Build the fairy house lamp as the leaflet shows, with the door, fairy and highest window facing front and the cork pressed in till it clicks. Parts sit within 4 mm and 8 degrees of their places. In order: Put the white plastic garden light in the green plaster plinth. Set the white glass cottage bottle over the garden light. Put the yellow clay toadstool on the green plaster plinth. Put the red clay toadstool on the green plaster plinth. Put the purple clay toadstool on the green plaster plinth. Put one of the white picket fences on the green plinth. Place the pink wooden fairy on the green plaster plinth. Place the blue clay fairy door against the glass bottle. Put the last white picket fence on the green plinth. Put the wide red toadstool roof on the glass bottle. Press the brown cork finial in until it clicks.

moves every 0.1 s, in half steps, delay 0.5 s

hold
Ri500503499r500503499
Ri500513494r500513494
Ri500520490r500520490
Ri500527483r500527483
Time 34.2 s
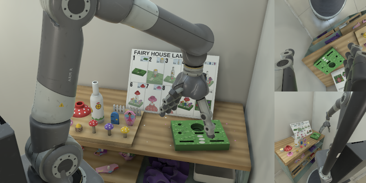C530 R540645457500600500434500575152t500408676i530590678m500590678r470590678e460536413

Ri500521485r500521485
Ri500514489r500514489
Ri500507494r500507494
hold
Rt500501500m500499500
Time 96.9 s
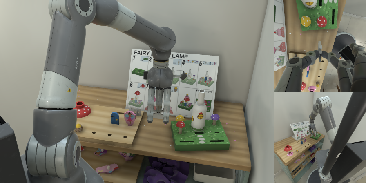C530 R524667503499600493491493401001t500487675i530595676m500511678r470596675e456551454

R617516486500496500500
R615518508502496498500
R600522519502496498500
R580526521500496498500
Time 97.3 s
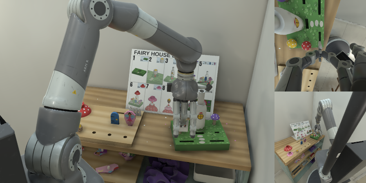C530 R547671488499600493497492400001t500487675i530595676m500511678r470596676e469555455

R551526515
R523522509
R504512506
R500504502502500498500
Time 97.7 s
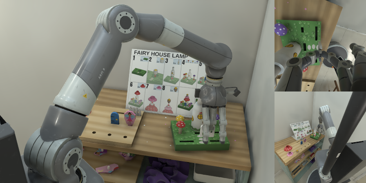C530 R572675488499600492500492400001t500487675i530595676m500511678r470596676e487569460

hold
hold
hold
hold
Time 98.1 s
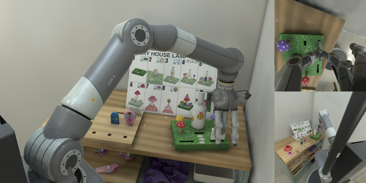C530 R579680490499600492501492400001t500487675i530595676m500511678r470596676e493576462

R500502500
R500506500498502500500
R498510500
R498510502
R500508500
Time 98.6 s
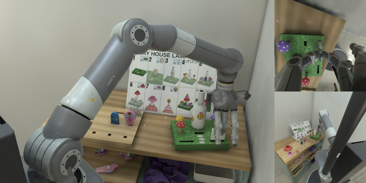C530 R579680490500600493501493400001t500487675i530595676m500511678r470596676e493575462

R500510500
R500512500
R500510500
R500510498
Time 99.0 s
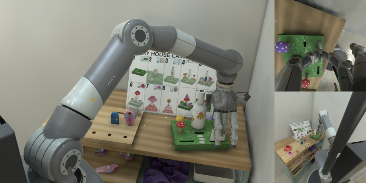C530 R579681491500600492501492400001t500487675i530595676m500511678r470596676e493576463

R500510498
R500510500
R500510500
R500506500
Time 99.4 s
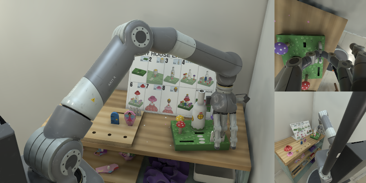C530 R579684491500600492501492400001t500487675i530595676m500511678r470596676e494577463

R502502500
R500500500
hold
hold
